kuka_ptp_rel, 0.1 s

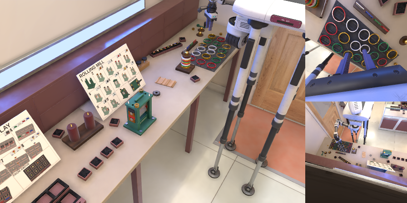R joints 104 98 -76 124 -75 96 -29, 530 -248 220, 0 1 -100, 78 -63 0, 36. Torso joints 634. Base. Camera -190 1481 1110, 43 -61 -66, -82 -58 0

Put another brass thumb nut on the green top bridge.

PTP_REL {A1 0.57, A2 -1.21, A3 -1.50, A4 -3.43, A5 -1.97, A6 -0.05, A7 -6.52}
GRIP(37.1)
